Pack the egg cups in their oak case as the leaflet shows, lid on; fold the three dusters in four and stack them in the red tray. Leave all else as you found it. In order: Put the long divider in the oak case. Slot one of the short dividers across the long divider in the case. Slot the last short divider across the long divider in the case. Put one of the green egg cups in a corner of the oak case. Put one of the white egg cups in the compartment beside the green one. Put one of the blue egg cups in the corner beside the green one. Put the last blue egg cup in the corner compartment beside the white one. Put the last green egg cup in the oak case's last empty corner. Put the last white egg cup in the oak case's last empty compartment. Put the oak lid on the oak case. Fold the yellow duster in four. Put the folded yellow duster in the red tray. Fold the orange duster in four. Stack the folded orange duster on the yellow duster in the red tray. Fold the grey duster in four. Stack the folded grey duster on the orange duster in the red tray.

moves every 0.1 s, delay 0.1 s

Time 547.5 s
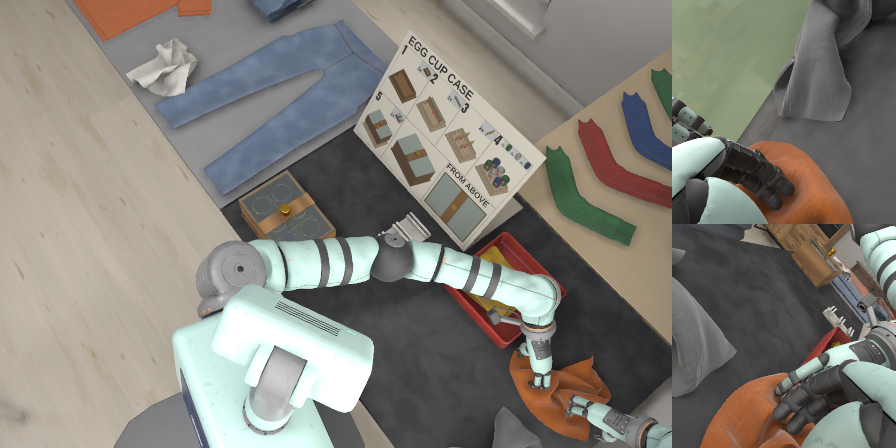C564 R625788284497600503430496571048t512509604i518569605m503569605e583754231 L605802312501600497467503594047t513491605i518431605m504431606e529750352

hold
hold
hold
L498499500
hold
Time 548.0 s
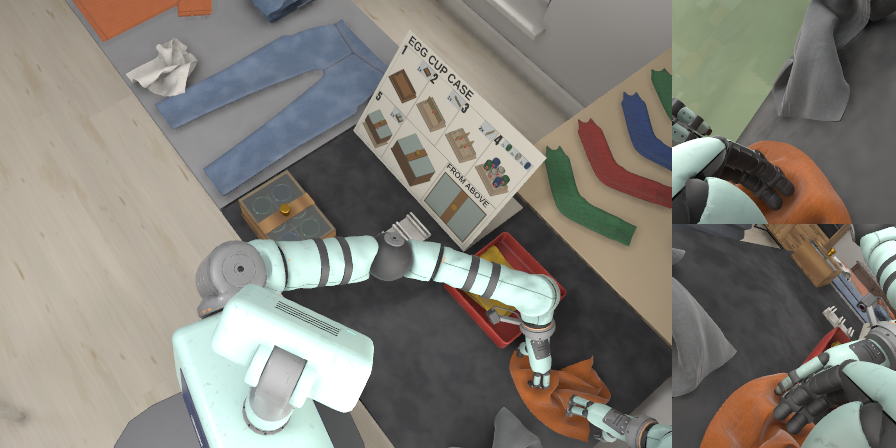C564 R625788284497600503430496571048t512509604i518569605m503569605e583754231 L605802312501600497467503594047t513491605i518431605m504431606e529750353

L498500501
hold
L498499500
L498499500t500499500m500501500
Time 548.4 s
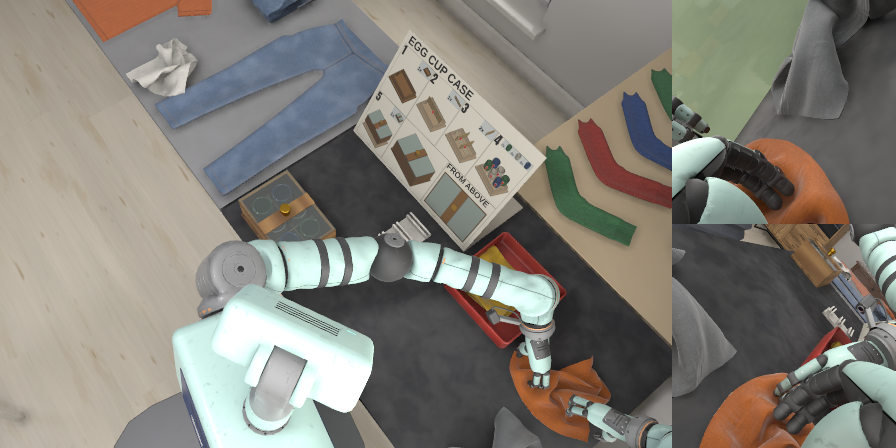C564 R625788284497600503430496571048t512509604i518569605m503569605e583754231 L605802312501600497467503594047t513491605i518431605m504431606e529750352

L497500500t500495500i500503500m500502500
L497501500t500498500i500502500m500503500
L498500500t500497500i500502500
Lt500490499i500507500m500504499
